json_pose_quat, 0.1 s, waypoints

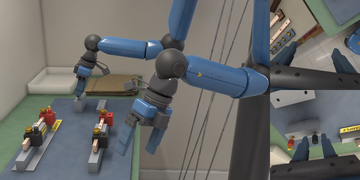R 522 -349 112, 31 -9 -95, 28 96 0, 34. L 411 274 189, 37 7 -93, -82 -45 -36, 94. Base. Camera 562 908 597, -21 -91 -36, -98 22 0
{"right": {"position": [0.522, -0.349, 0.112], "rotation": [0.160, 0.141, 0.977, -0.023], "gripper": 0.034}, "left": {"position": [0.411, 0.274, 0.189], "rotation": [0.128, -0.838, 0.510, -0.145], "gripper": 0.094}, "base": [0.000, 0.000, 0.000]}

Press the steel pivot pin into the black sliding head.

{"right": {"position": [0.522, -0.348, 0.109], "rotation": [0.161, 0.147, 0.976, -0.023], "gripper": 0.000}, "left": {"rotation": [0.126, -0.837, 0.512, -0.145]}}
